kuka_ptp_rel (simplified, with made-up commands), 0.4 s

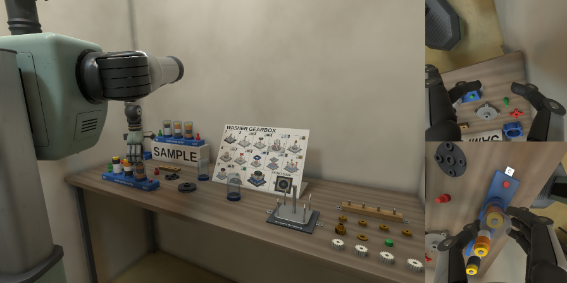R joints 97 4 -112 78 -71 12 -21, 550 10 951, -1 -1 -100, -99 -11 2, 49, tips 0 -34 145, 23 27 146, 0 33 147, -23 26 146. L joints 105 50 -118 81 -75 12 -12, 580 404 987, -1 0 -100, 67 74 0, 48, tips 0 34 129, 23 -101 131, 0 -32 131, -23 -100 131. Torso joints 803. Base. Camera -493 -546 1291, 96 18 -22, 18 -98 -3

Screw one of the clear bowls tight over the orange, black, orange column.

R: PTP_REL {A1 -0.48, A2 0.93, A3 0.97, A4 0.93, A5 0.04, A6 -1.15, A7 43.75}
R: GRIP(34.3)
R: SET_thumb({thumb_x 0.0, thumb_y 3.7, thumb_z -0.8})
R: SET_index({index_x 0.0, index_y -2.4, index_z -0.9})
L: PTP_REL {A1 0.06, A2 0.10, A3 0.01, A4 0.15, A5 -0.02, A6 -0.04, A7 0.04}
L: GRIP(48.4)
